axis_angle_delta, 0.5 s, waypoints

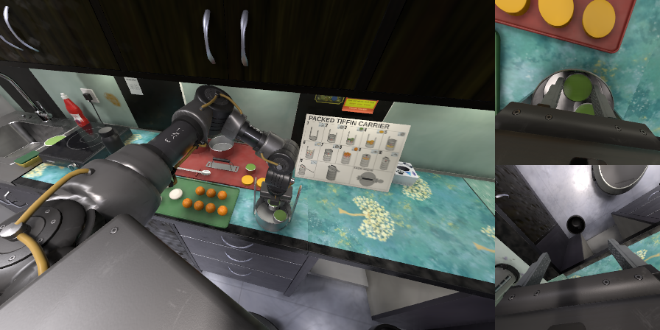R 356 -524 327, 0 0 -100, 0 100 0, 110. L 530 180 47, 19 7 -98, 34 -94 0, 51. Base. Head 33 44. Camera 120 44 663, 61 39 -69, 54 -84 0

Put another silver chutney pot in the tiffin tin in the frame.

right position: 0.0 0.0 0.0
left position: 0.0 0.0 -0.7; rotation: -0.63 -0.77 0.01 0.1; gripper: 6.1
base: 0.0 0.0 0.0
